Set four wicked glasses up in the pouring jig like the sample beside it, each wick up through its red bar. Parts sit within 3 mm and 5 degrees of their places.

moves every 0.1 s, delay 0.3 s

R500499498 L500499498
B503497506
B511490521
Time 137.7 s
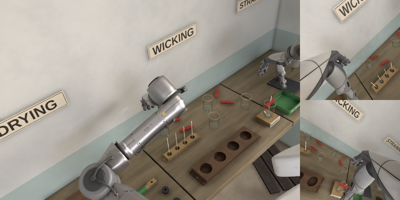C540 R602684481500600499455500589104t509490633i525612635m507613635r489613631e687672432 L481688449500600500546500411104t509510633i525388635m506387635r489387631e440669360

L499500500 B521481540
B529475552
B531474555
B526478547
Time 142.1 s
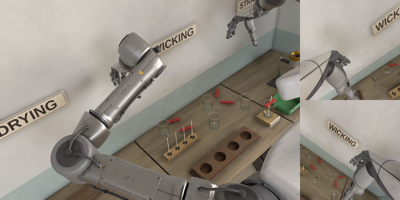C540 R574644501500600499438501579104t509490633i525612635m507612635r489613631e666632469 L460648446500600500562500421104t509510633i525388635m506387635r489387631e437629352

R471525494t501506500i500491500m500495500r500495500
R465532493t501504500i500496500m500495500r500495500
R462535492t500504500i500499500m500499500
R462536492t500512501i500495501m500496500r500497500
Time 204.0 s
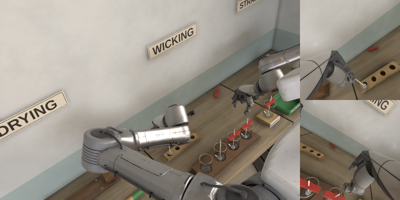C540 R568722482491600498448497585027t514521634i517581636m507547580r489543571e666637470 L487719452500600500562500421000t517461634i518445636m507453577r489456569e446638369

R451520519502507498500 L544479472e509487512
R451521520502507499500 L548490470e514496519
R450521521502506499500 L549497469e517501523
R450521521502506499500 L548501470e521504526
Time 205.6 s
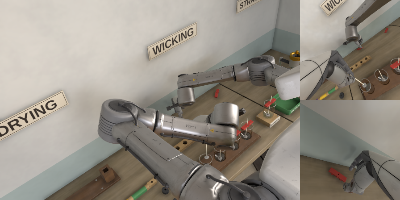C540 R502750511500600503476497597027t514521634i517581636m507547580r489543571e591668475 L525706427500600500562500421000t517460634i518444635m507453577r489456568e459631384

hold
L500508498501500501500
L500518497503500501500
L500530497503500501500
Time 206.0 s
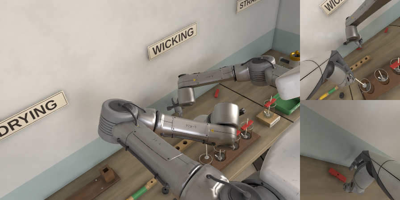C540 R502750511499600504476496597027t514521634i517581636m507547580r489543571e591668475 L525706427500600500562500421000t517460634i518444635m507453577r489456568e459631384

L500538497502500501500e503530504
L500538498502500501500e505528504
L500532499
L501522498
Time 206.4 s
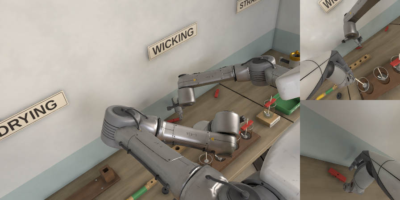C540 R502750511499600504476496597027t514521634i517581636m507547580r489543571e591668475 L525718427499600503562503421000t517460634i518444635m507453577r489456568e460640385

L500513498
hold
L500501499
hold
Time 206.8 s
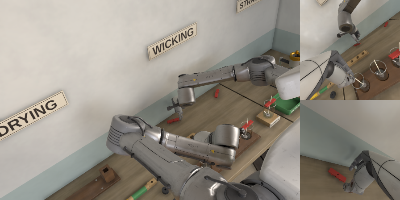C540 R502750511499600504476496597027t514521634i517581636m507547580r489543571e591668475 L525728427498600504562504421000t517460634i518444635m507453577r489456568e461648386

hold
R501506499t500501500i499498499 Li500502500
R501513499t501505501i500494500 L501498499t500499500i500501500
R501516499t501508500i500491500 Lt500501500i500500499
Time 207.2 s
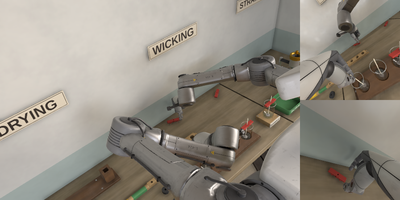C540 R502750511499600504476496597027t514521634i517581636m507547580r489543571e591668475 L525728427498600504562504421000t517460634i518444635m507453577r489456568e461649386

R500514499t502510500i500490500 Li500499500
R501509499500501500500t501510500i500489500 Lt500501500
Rt502510500i501490500 Lt500501500i500498500
Rt501508500i500495500 Lt499503500i499496500m500500501r500500501
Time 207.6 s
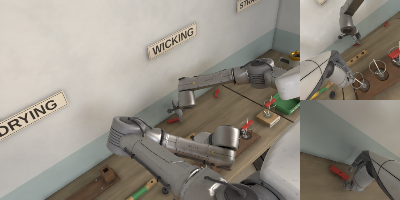C540 R502756512499600504476496597015t515529634i517572636m507547580r489543571e590671474 L525728427498600504562504421000t517461634i518444635m507453577r489456568e461649386

R500499499t500499500 L500498498t499507500i499491500m500500502r500501502
Rt500502499i501494498m500500499 L500493499t499509500i499488500m500500502
Rt501507497i502490496m500500497r500500497 L499485499t499508500i499490500r500500502
Rt501512496i502488496m500500496 L496472499500499500500t499503500m500500501r500500501e495477497
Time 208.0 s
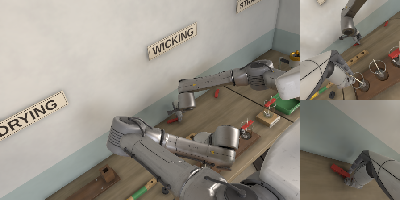C540 R502757512499600503477496597005t516535635i517565636m507547580r489543571e589672473 L525728427498600504562504421003t516465634i517439636m507453578r489456569e461649386

R501498498t501512496i501490497r500500497 L489464499500498500500e489469491
R501492498t501511497m500500497r500500497 L474468500499496500500t500499500e479470480
R501484496t501511497m500500497r500500497 L458479500499494499500e472477468
R504475486500498500500t501510497m500500497r500500497 L449487501499492499500
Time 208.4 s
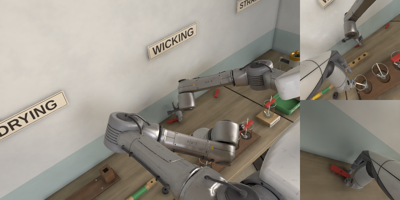C540 R502757512499600503476497597004t516536634i517563635m507547576r489543568e589672473 L523718427498600504563504422014t515471634i516429636m507453580r489456571e459640384

R510470473500496500500t501510497m500500497r500501497 L446493501499492499500
R515469462500494500500e522488510 L447495501499492500500
R518472455500493500500t501510497m500500497r500501497 L448495501499491500500
R519476452499492499500 L450495501499491500500
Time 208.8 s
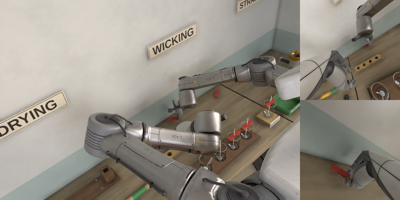C540 R504749506499600504474496596004t516536634i517563635m507548573r489544564e594667476 L503712428500600502570502429014t515471634i516429636m507453580r489456571e447633371

R519478451499492499500t501510497m500500497r500501498 L455496501499493500500e488492474
R518479450499492499500 L466497501499495500500e492492482
R519480450499493499500 L479497500500497500500
R520479451499493499500t501510497m500501499r500501499 L491498500
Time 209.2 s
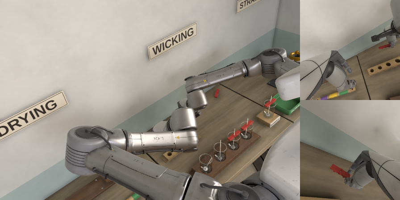C540 R511738487498600504464496593004t516536634i517563635m507548570r489545561e604662480 L483710429500600500578500438014t515471634i516429636m507453580r489456571e440629357

R520480450499492499500
R519479450500492499500 L501499499
R519480450500493499500
R519480450499493499500
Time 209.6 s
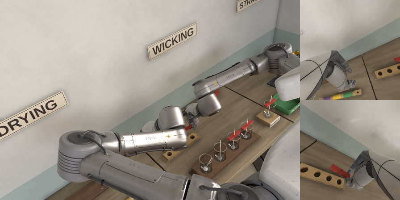C540 R519730467498600504454496589004t516536634i517563635m507549568r489546560e607658481 L477710430500600500580500440014t515471634i516429636m507453580r489456571e438628354

R518480450499492500500
R517480453499492500500
R517482456499493499500
R513487467500495499500
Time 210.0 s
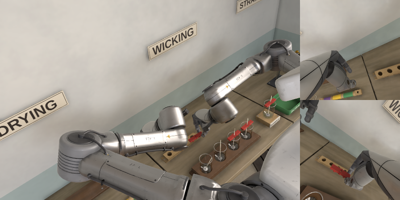C540 R526722447497600503445496583004t516536634i517563635m507549568r489546560e605655481 L477710430500600500580500440014t515471634i516429636m507453580r489456571e438628354

R508492478500497499500
R504496489
hold
hold
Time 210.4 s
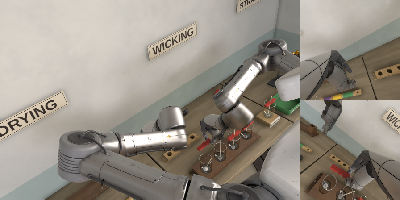C540 R531716433497600503439496579004t516536634i517563635m507549568r489546560e599654480 L477710430500600500580500440014t515471634i516429636m507453580r489456571e438628354

hold
hold
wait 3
R498499502 L502499500
R495499505
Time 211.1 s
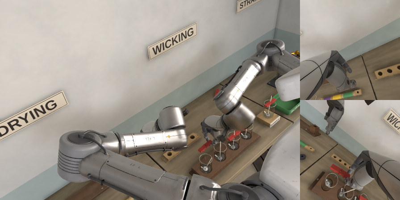C540 R531716432498600503438497579004t516536634i517563635m507549568r489546560e598654480 L477710430500600500580500440014t515471634i516429636m507453580r489456571e438628354

R494499507
R495499507 L500500499
R497499504
hold
hold
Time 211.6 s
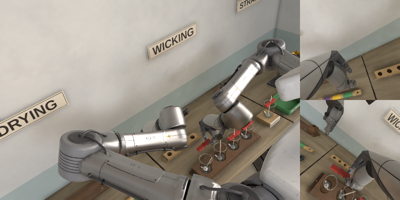C540 R529716435498600503438497579004t516536634i517563635m507549568r489546560e599653481 L477710430500600500580500440014t515471634i516429636m507453580r489456571e438628354

hold
hold
hold
R501500499
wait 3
R506499502e510503502
R513499506
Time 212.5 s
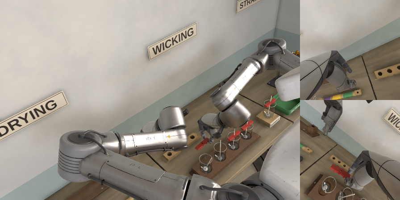C540 R529716435498600503438497579004t516536634i517563635m507549568r489546560e599653481 L477710430500600500580500440014t515471634i516429636m507453580r489456571e438628354

R524499511
R532499515
R536499517
R534499517
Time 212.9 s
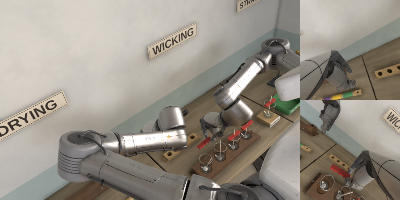C540 R533716438498600503438497579004t516536634i517563635m507549568r489546560e606653482 L477710430500600500580500440014t515471634i516429636m507453580r489456571e438628354

R527500513
R517499509 L500499499
R508499504
hold
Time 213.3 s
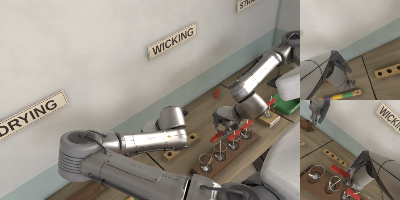C540 R547716445498600503438496579004t516536634i517563635m507549568r489546560e625648482 L477710430500600500580500440014t515471634i516429636m507453580r489456571e438628354

hold
hold
hold
R501506497502501499500
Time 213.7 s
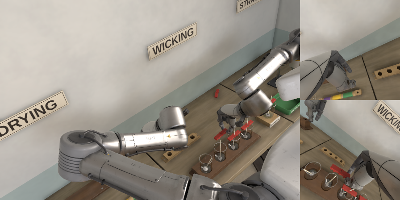C540 R549716446498600503438497579004t516536634i517563635m507549568r489546560e628647482 L477710430500600500580500440014t515471634i516429636m507453580r489456571e438628354

R501512496503503498500
R500516496503503498500
R500515498502502498500
R500514498
R501513499
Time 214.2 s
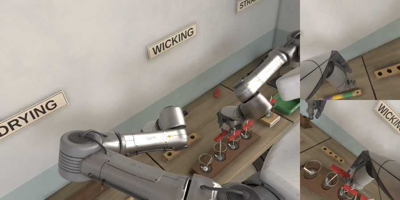C540 R549719445500600505440496580004t516536634i517563635m507549568r489546560e624651482 L477710430500600500580500440014t515471634i516429636m507453580r489456571e438628354

R501517499
R501521501
R501520501
R500515500
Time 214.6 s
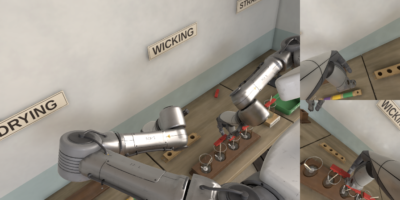C540 R549726445501600506441496581004t516536634i517563635m507549568r489546560e623656482 L477710430500600500580500440014t515471634i516429636m507453580r489456571e438628354

R500508498
R499503497
R499502498
R500503499
